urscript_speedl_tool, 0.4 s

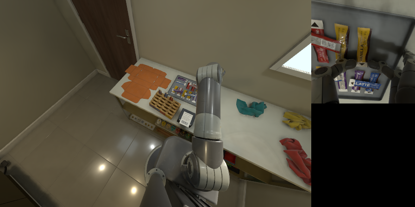R 475 846 595, 2 100 -1, 92 -2 -40, 30, tips 0 -30 158, 30 113 166, 0 24 160, -30 113 166. Base. Camera 1658, 0 87 50, 100 0 0

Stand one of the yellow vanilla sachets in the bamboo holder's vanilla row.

speedl(in_tool([-0.001, 0.001, -0.081, 0.03, 0.02, 0.62]), a=5)
rq_move(196)
set_thumb([0.000, 0.005, -0.002])
set_index([0.000, 0.021, -0.015])
set_middle([0.000, 0.003, 0.000])
set_ring([0.000, 0.022, -0.016])
set_base([0.000, 0.000, 0.000])
